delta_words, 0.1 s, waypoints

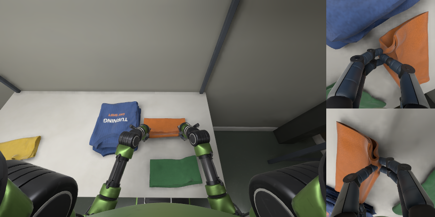R 123 813 323, -6 98 18, 50 18 -85, 0, tips 0 -13 145, 12 2 146, -12 3 146. L -107 812 312, 6 98 18, 53 -18 83, 0, tips 0 6 144, 12 -3 147, -12 3 143. Base. Head 0 57. Camera 1663, 0 84 54, 100 0 0

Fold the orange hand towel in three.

R right 2 up 32 away 4 tipnear 1 ccw 2 tipright 3t500529484i500478487m500479488 L right 2 up 30 away 6 tipnear 1 cw 1 tipleft 3t500475484i500524485m500514492 B500500500 E498500
